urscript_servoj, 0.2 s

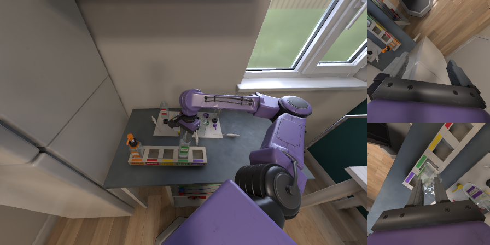R joints 116 80 68 128 -46 -103 158, 391 -277 174, -2 14 -99, 98 19 1, 27. L joints 170 39 49 86 27 -152 100, 380 249 534, 0 0 -100, 0 100 0, 94. Torso joints 716. Base. Head -38 46. Camera 114 -50 653, 55 -43 -72, -61 -79 0
servoj([2.0197, 1.4008, 1.1953, 2.2265, -0.7995, -1.8037, 2.7523]) # right
rq_move(181) # right
servoj([2.9630, 0.6820, 0.8632, 1.4994, 0.4693, -2.6453, 1.7395]) # left
rq_move(0) # left
set_torso([0.716])
set_base([0.000, 0.000, 0.0000])
set_head([-0.6609, 0.8043])

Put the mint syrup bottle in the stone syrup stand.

servoj([2.0227, 1.3250, 1.1761, 2.2547, -0.8530, -1.8259, 2.8590]) # right
rq_move(195) # right
servoj([2.9624, 0.6829, 0.8633, 1.4996, 0.4685, -2.6453, 1.7390]) # left
